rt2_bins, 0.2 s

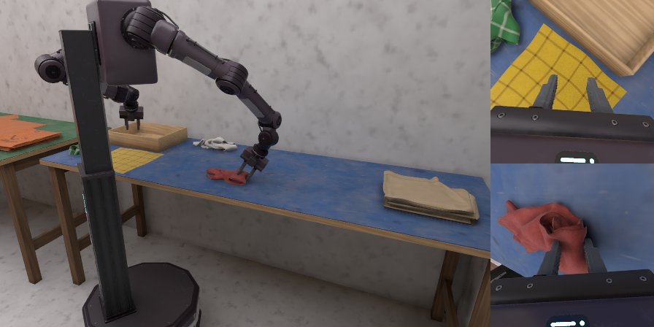R 453 -153 25, -33 39 -86, 54 -66 -51, 34. L 130 422 156, 8 46 -88, 94 -32 -8, 43. Base. Camera -232 -1310 576, 48 81 -35, 86 -51 0

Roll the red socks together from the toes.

0 127 129 129 129 129 128 196 128 128 128 128 128 128 155 128 128 128
